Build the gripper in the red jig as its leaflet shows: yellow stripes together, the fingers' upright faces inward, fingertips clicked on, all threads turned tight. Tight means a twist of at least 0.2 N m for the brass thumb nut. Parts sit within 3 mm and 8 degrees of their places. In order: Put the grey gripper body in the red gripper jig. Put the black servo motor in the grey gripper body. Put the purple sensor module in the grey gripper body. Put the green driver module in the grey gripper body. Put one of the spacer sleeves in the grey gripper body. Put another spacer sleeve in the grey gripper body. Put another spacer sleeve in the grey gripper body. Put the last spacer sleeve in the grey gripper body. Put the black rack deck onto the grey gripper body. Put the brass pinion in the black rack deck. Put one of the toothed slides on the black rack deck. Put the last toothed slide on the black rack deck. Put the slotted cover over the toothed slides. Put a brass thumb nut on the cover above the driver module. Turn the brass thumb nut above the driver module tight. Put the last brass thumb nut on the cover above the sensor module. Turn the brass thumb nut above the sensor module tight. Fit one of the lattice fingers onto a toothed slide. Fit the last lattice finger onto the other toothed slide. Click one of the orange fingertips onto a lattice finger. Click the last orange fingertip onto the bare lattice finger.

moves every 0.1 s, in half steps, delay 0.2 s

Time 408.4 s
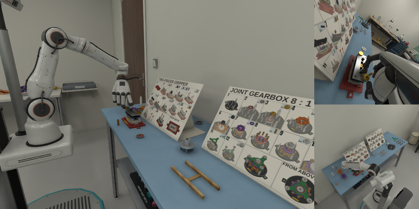C515 R449580507497600495520496402005t510547654i540582657m509563596r486559586l469558577e371476475

hold
Rt507504498i496494497m500500501r500500501
Rt508504498i495495497m500500501
Rt509503498i493495497
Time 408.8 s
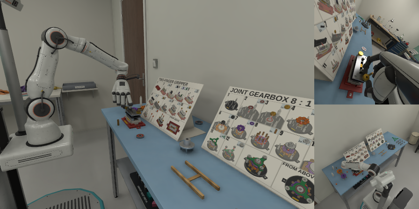C515 R448580507498600495520496402001t512550654i538580657m509563597r486559587l469558578e370475475

Rt510504498i493495497
Rt510505497i493494496
Rt510506497i495494496r500500501
Rt509507497
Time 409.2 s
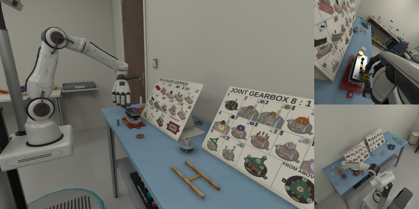C515 R448580507498600495520496402007t520545655i530583657m509563598r486559587l469558578e370475475

Rt505500500i498500500l501500501
Rt503498500i499502500
Rt502496500i499505500m500500501
Rt499497499i501503499
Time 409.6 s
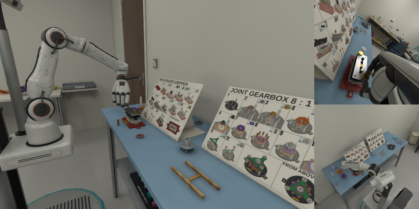C515 R448580508498600495520496402009t526543655i525585657m509563598r486559588l469557579e370475475

Rt493498500i506501500
Rt487502500i512498500
Rt485505500i514495500
Rt490507500i509494500
